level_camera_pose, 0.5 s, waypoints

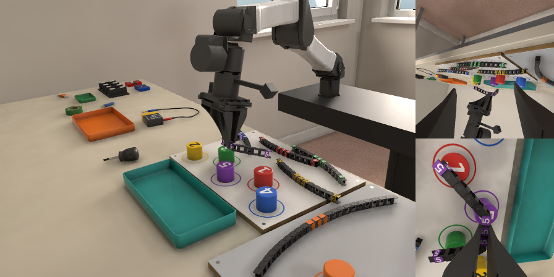R 31 303 703, -18 98 -12, -84 -22 -49, 10. L 442 285 653, -77 59 25, -11 25 -96, 75. Camera 392, -2 39 92, 100 6 0
R508576426482598488416478451010 L610571413423559525489525404075

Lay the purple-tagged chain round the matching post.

R503576422472594482418467453007
